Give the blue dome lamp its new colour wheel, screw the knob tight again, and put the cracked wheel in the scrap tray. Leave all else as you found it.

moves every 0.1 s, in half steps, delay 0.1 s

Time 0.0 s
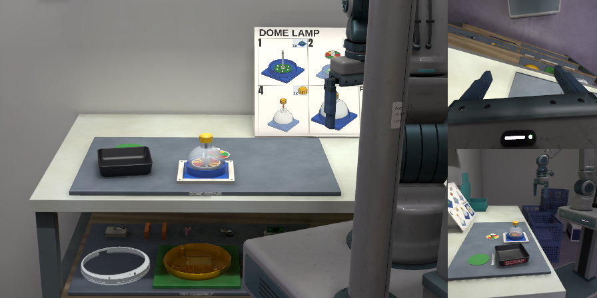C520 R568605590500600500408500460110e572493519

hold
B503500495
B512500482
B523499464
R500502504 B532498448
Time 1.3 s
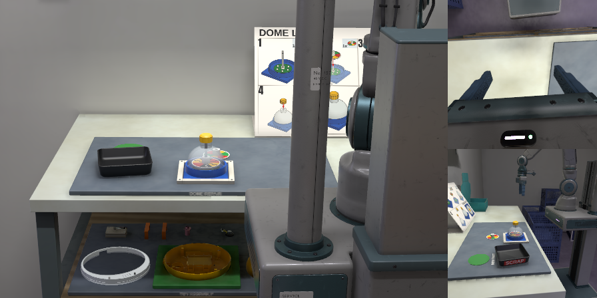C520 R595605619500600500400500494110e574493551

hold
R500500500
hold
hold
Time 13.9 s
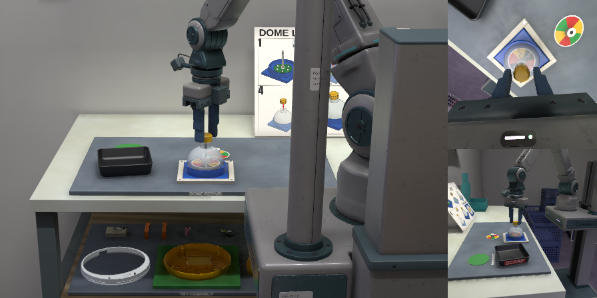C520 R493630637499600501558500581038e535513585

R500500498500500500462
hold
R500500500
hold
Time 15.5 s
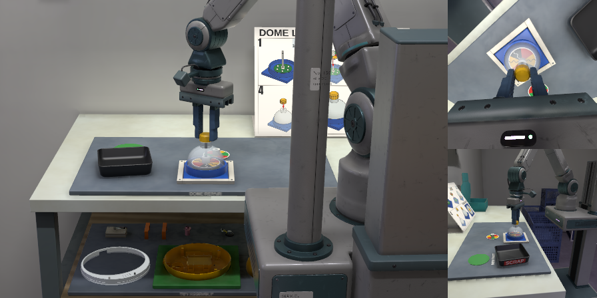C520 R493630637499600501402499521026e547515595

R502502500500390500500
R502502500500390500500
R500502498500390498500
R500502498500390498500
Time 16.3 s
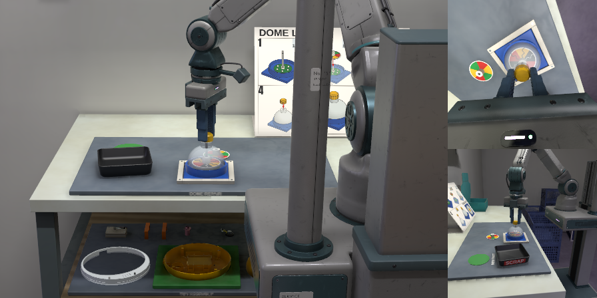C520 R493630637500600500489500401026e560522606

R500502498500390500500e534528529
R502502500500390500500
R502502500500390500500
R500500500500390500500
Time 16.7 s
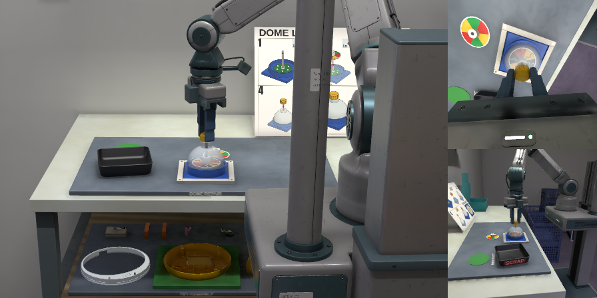C520 R494630637500600500558501419026e567528612

R500500500500390500500
R500500500500390500500e528534526
R502500500500390500500
R500500500500388500500
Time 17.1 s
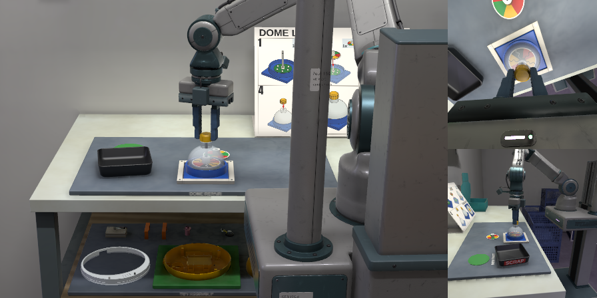C520 R494630637500600500600500499026e572535617

R500500500500388500500e524538522
R500500500500390500500
R500500500500394500500
R500500500500404500500
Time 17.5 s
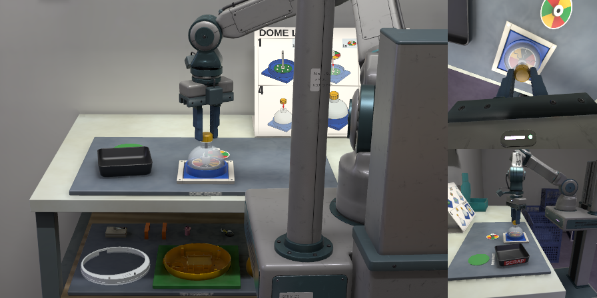C520 R494630637500600500575500566026e576542622

R500500500500422500500e515526513
R500500500500456500500
R500500500500486500500
hold
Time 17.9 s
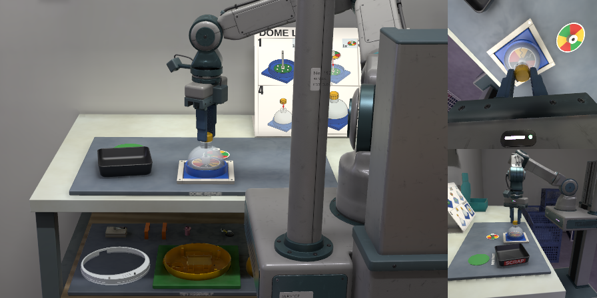C520 R494630637500600500547500589026e578546624

hold
R500500500500500500511
hold
hold
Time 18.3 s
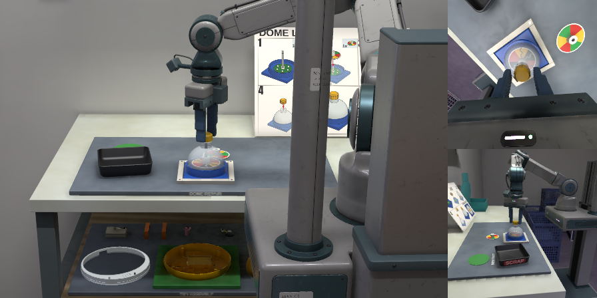C520 R494630637500600500546500589037e578546623

hold
R500500500500518500500
R500500500500548500500
R500500500500576500500
R500500498500596502500e489472485
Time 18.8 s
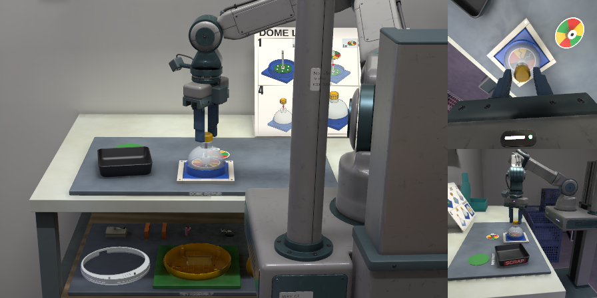C520 R494630637500600500566500575037e576542622

R502500498500606500500
R502498500500610500500
R498498500500610500500e482468480
R500500500500610502500
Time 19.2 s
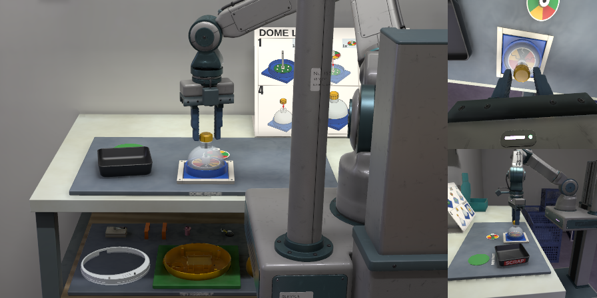C520 R494630637500600501600500494037e572535618

R500500500500610502500
R500498498498610500500
R500498498498610500500e476472478
R500500500500610500500
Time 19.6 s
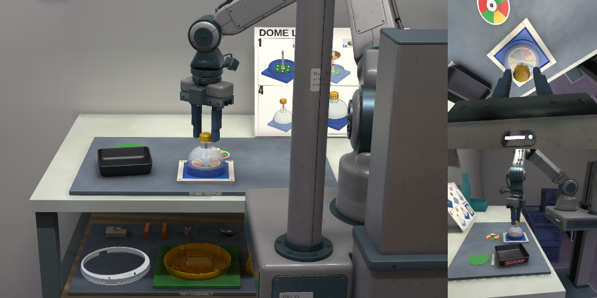C520 R494630637499600500570501429037e567528612

R500500500500610500500
R500498500500610500500
R500498500500610500500e474476476
R500500498500610500500
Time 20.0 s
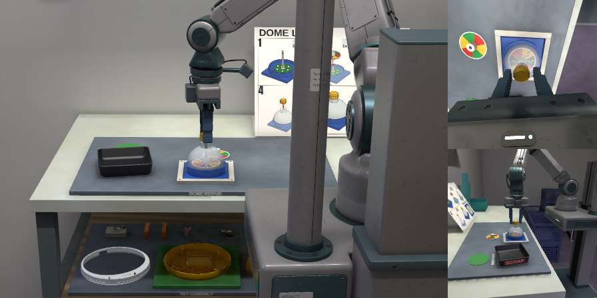C520 R493630637499600501484501401037e561522607

R500500500498610502500
R500500500498610502500
R500500500500610500500
R500498500500610500500e472484476
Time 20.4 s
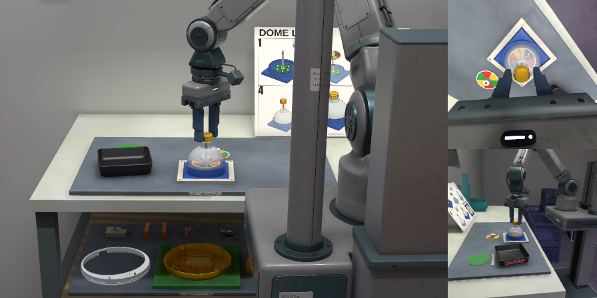C520 R493630637499600500422499437037e554518601

R500498500500610500500
R502500500500610500500
R500500498500610500500
R500500500500610502500
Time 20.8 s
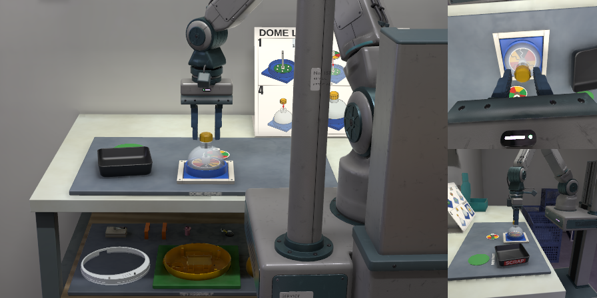C520 R493630637499600501401499516037e548515595

R500500500500610502500e477494482
R500500500498610500500
R500500500500610500500
R500498500500610500500
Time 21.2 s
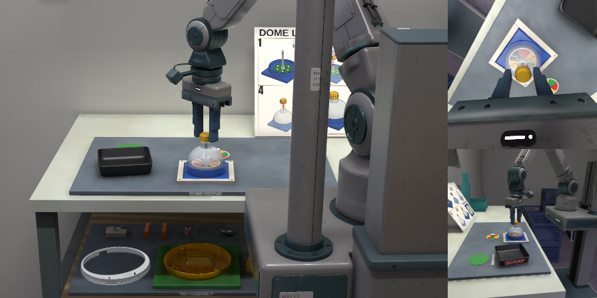C520 R493630637499600501455499589037e542513590

R500498500500610502500
R500500502500610502500
R500500500500602500500
R500500500500586500500
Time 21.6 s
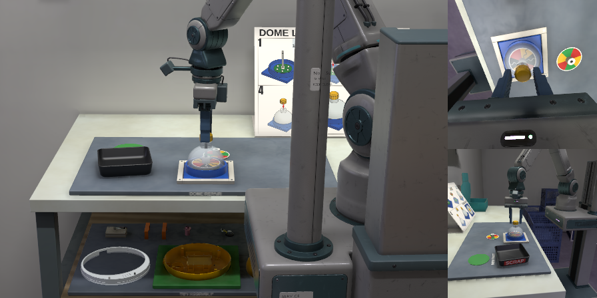C520 R493630637499600501525500597037e536513585

R502500500500560500500
R502500500500528500500
hold
hold
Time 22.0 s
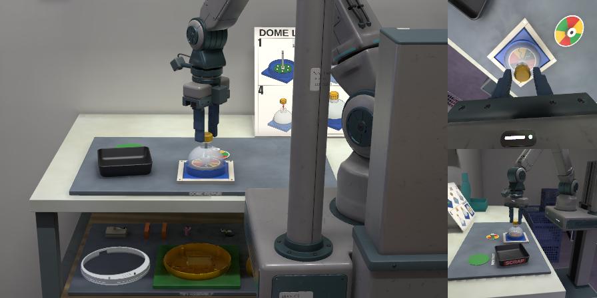C520 R493630637499600501559500581037e534513584

R500500500500498500462
hold
R500500500500500500500
hold
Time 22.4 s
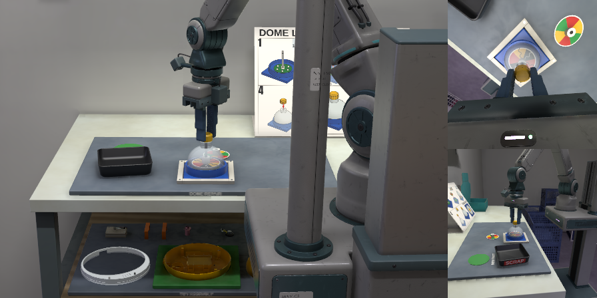C520 R493630637499600501558500581027e534513584

R500500498500494500500
R500500498500468500500
R500500498500438500500
R500500500500414498500
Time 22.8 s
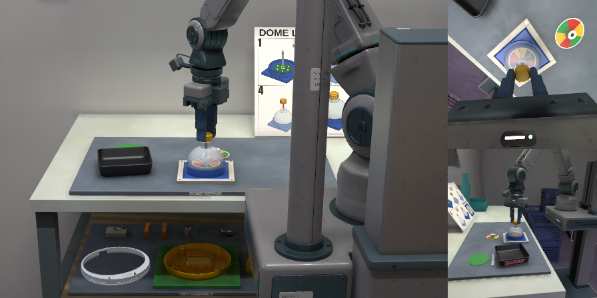C520 R493630637499600501537500593027e535512585

R500500500500398498500
R500500500500390500500
R502500500500390500500
R500500500500390500500e530504525
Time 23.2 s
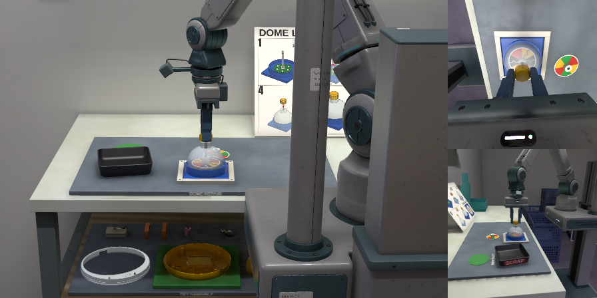C520 R493630637499600501469499595027e540513589

R500500500500390500500
R500500500500390500500
R502500498500390500500
R502500498500390500500e532510525
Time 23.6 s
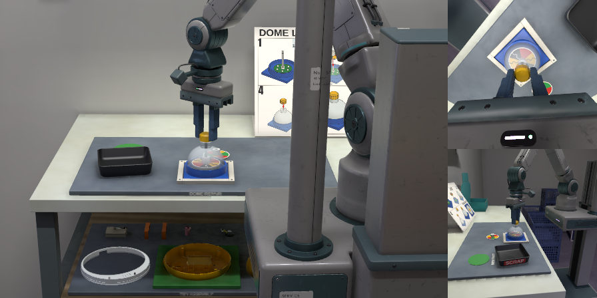C520 R493630637499600501409499540027e547514594

R502500498500390500500
R500502500500390498500
R500502500500390498500
R502502500500390500500e534518529
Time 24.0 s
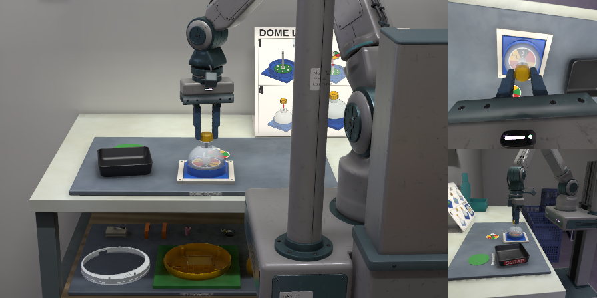C520 R493629637500600501409500459027e553517599

R502500498500390500500
R502502498500390500500
R500502498500390500500
R500502500500390500500e532526531
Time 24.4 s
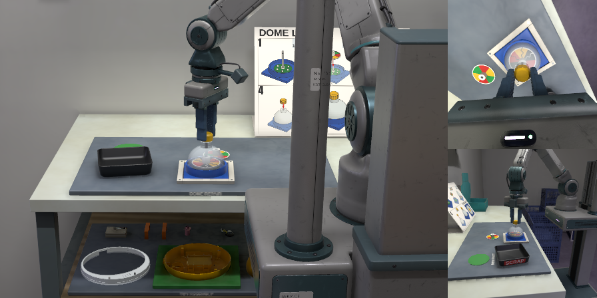C520 R493629637499600501469501405027e560521605

R502502500500390500500
R502502498500390500500
R500502498500390498500
R500502498500390498500e528534528
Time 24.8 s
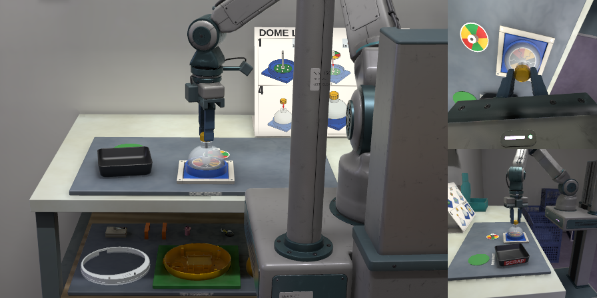C520 R493629637499600501558501419027e566526611

R502500500500390500500
R502500500500390500500
R500500500500390500500
R500500500500390500500e524538526
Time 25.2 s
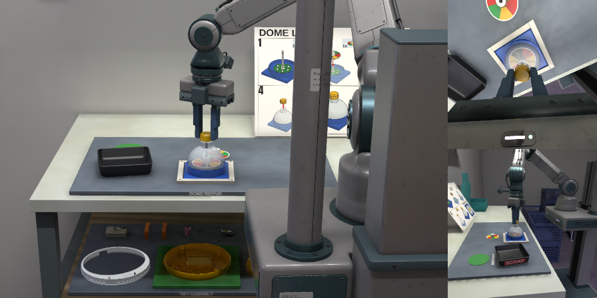C520 R494629637499600501598501479027e572534616

R500500500500390500500
R500500500500388500500
R500500500500392500500e518536520
R500500500500404500500
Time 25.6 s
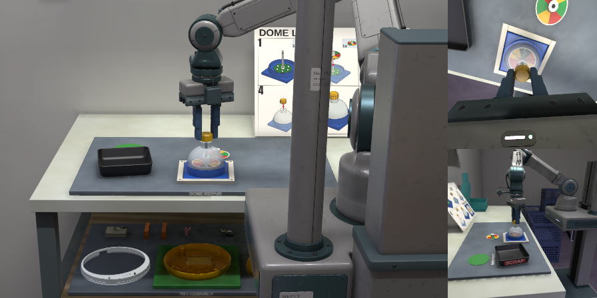C520 R494630637500600500581500558027e576542621

R500500500500422500500
R500500500500456500500
hold
hold
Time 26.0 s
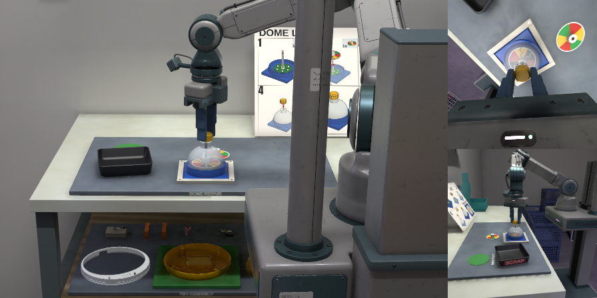C520 R494630637500600500547500588027e577545623

R500500500500500500511
hold
hold
hold
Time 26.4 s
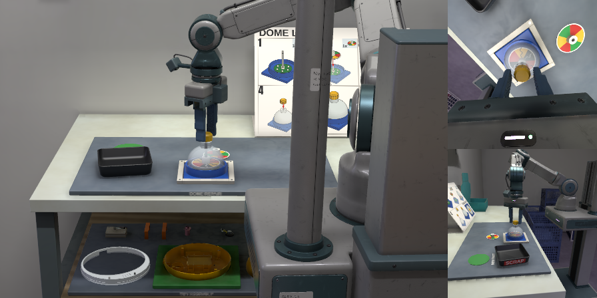C520 R494630637500600500546500589038e577545623

R502500500500506500500
R502500500500532500500e500494498
R500500500500562500500
R498500498500586500500
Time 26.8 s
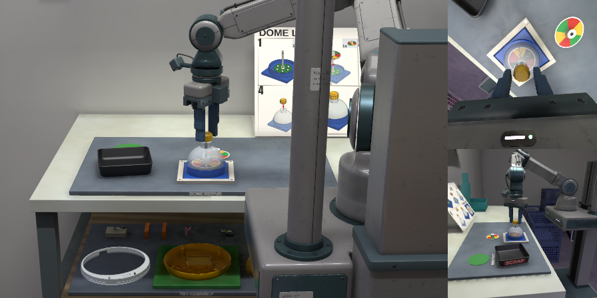C520 R494630638500600500566500575038e576543622

R500498498500602500500e485468483
R500498500500610500500
R500500500500610500500
R500500500500610500500e482466478
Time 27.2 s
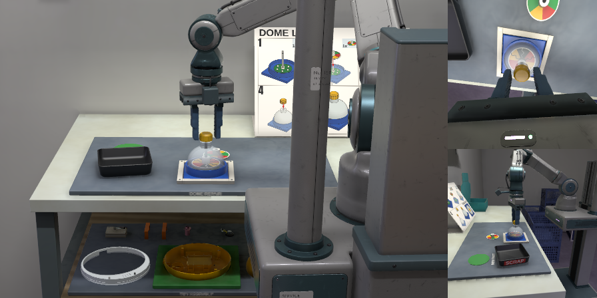C520 R494630637500600500600500504038e572535618

R500498500500610500500
R502500500500610500500
R500500500500610500500
R500498500500610500500e476472476
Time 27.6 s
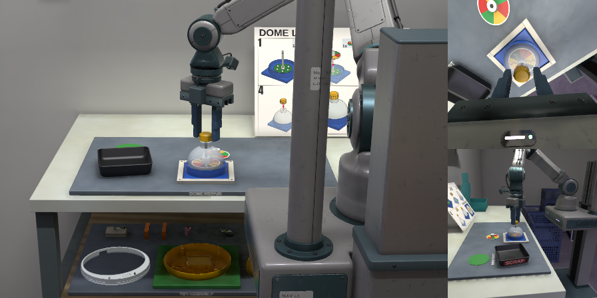C520 R494630637500600500570500429038e567528612

R500498500500610500500
R500500500500610500500
R500500498500610500500
R500500500500610502500e474478474
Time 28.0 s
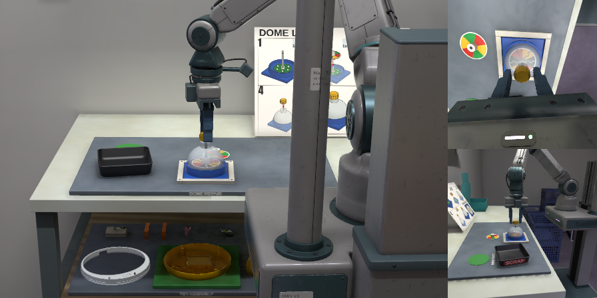C520 R494630637500600500494500400038e561522606

R500498500500610502500
R500498500500610500500
R500500500500610500500e472482478
R500500500500610500500
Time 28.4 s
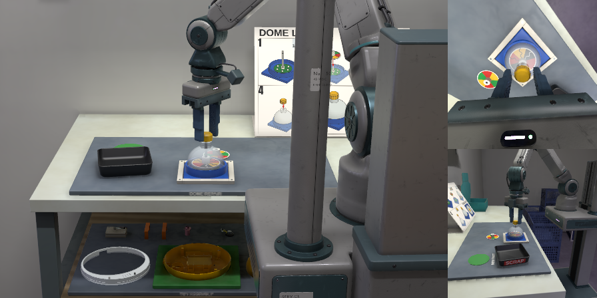C520 R493629637499600501422500437038e555518601

R502500500498610500500
R500498500500610502500
R500500500500610502500
R500500500500610500500e474492478
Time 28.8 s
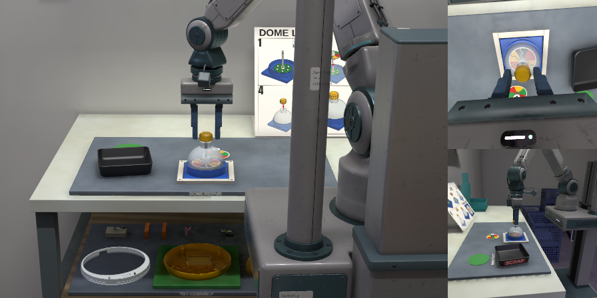C520 R493629637499600501401499516038e548515595

R500500500500610500500
R500498500500610500500
R500498498500610502500
R500500500500610502500
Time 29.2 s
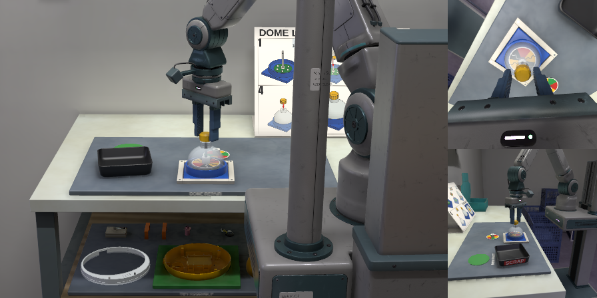C520 R493629637499600501446499584038e542513590

R500500500498610500500
R500500500500610500500e477498482
R500500500500608500500
R502500500500594502500
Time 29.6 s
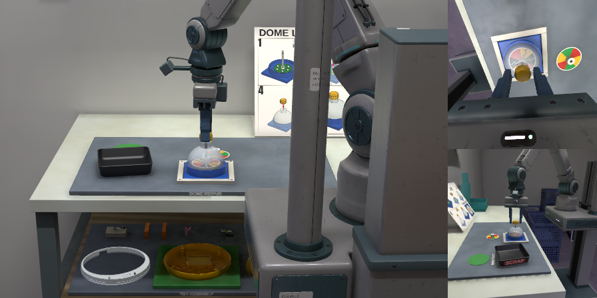C520 R493629637499600501526499597038e537513586

R500500500500576502500
R500500500500544500500
hold
hold
